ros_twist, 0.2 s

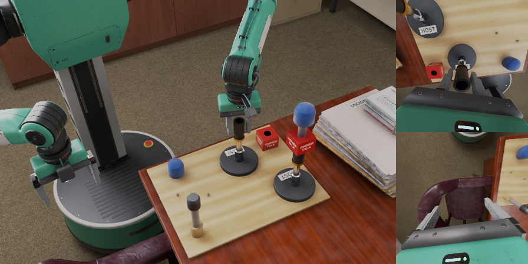R 651 -225 247, 0 0 -100, 0 100 0, 110. L 618 263 150, 0 0 -100, -43 -90 0, 43. Camera 1372 -248 1036, -64 32 -70, 50 86 -6

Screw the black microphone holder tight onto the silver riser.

right_twist: {linear: {x: 0.000, y: 0.000, z: 0.000}, angular: {x: 0.00, y: 0.00, z: 0.00}}
right_gripper: {position: 0.110}
left_twist: {linear: {x: 0.000, y: 0.000, z: 0.000}, angular: {x: 0.00, y: 0.00, z: 0.08}}
left_gripper: {position: 0.043}
